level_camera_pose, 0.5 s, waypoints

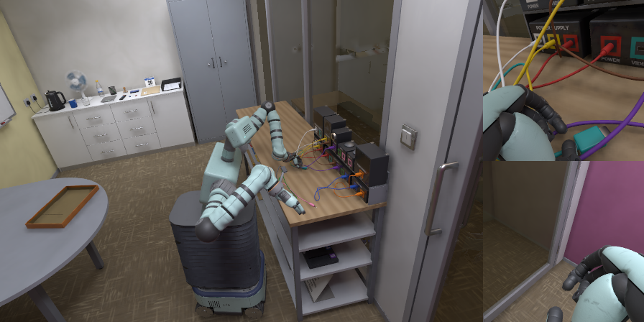R 129 771 929, 49 85 19, 37 0 -93, 13, tips 14 21 90, 14 57 91, 5 37 62. L 240 1002 1617, 51 83 -20, -37 0 -93, 4, tips 14 -28 90, 15 -51 91, 6 -36 62. Base. Camera 1013, -7 49 87, 99 13 0
R532693482549585519537500407013t500500500i500500500m500500500 L560751654551583480463500407004t500500500i500500500m500500500 B500500500

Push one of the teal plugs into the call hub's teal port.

R532693482549585519537500407014t499500500m500500499 L560753654550585483468500405006t500502501i499498501
